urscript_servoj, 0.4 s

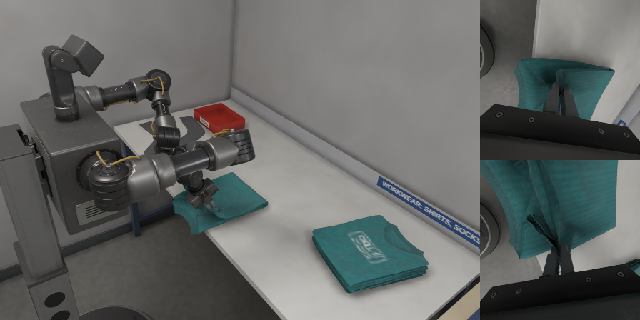R joints 93 5 -120 117 -73 -37 113, 484 -90 82, 47 0 -88, 88 0 47, 5. L joints 94 5 -122 119 -71 -37 114, 480 94 81, 47 0 -88, 88 -1 47, 7. Torso joints 784. Base. Camera -166 -1069 1046, 52 66 -53, 80 -59 6
servoj([1.6214, 0.0941, -2.0899, 2.0470, -1.2761, -0.6395, 1.9762]) # right
rq_move(244) # right
servoj([1.6442, 0.0858, -2.1321, 2.0702, -1.2394, -0.6436, 1.9854]) # left
rq_move(238) # left
set_torso([0.784])
set_base([0.000, 0.000, 0.0000])

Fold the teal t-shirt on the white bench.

servoj([1.5462, 0.0021, -2.2208, 2.0314, -1.2804, -0.8081, 2.1132]) # right
rq_move(255) # right
servoj([1.5401, 0.0158, -2.2223, 2.0538, -1.2852, -0.8258, 2.1121]) # left
set_torso([0.788])
set_base([0.000, 0.000, -0.0001])
